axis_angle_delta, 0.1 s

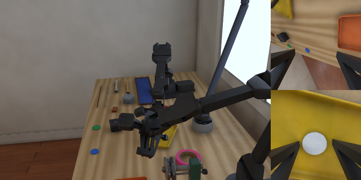R 224 17 16, 0 0 -100, 26 97 0, 52. L 355 302 178, 26 -57 -78, 33 81 -48, 66. Camera 456 1008 689, -12 -91 -40, -99 16 -6

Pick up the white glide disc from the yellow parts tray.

right position: 0.0 0.0 0.0; gripper: 4.3
left position: 0.0 0.0 0.0; rotation: 0.92 -0.14 -0.37 0.1
